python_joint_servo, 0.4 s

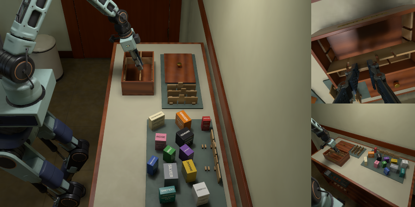R joints -54 37 -15 106 -6 24 50, 471 330 122, 31 2 -95, 1 100 2, 23. Torso joints 369. Base. Camera 528 -906 1077, 1 71 -71, 100 -1 1
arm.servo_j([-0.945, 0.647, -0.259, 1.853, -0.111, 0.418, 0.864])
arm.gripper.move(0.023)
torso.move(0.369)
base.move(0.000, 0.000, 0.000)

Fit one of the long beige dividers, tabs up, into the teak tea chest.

arm.servo_j([-0.945, 0.657, -0.259, 1.854, -0.111, 0.406, 0.866])
arm.gripper.move(0.010)
